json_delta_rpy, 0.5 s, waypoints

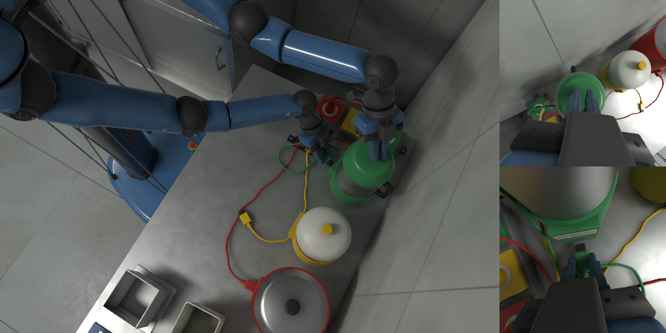R 674 18 42, 43 -25 -87, -50 -87 0, 25. L 785 -46 290, 30 -40 -87, -80 -59 0, 13. Base. Camera 609 -449 1174, -12 31 -94, 96 28 -4

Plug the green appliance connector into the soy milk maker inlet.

{"right": {"position": {"x": 12.8, "y": -4.0, "z": -1.1}, "rotation": {"roll": 0.4, "pitch": 0.1, "yaw": -0.8}, "grip": 0.11}, "left": {"position": {"x": 0.0, "y": 1.6, "z": -29.6}, "grip": 0.10}}
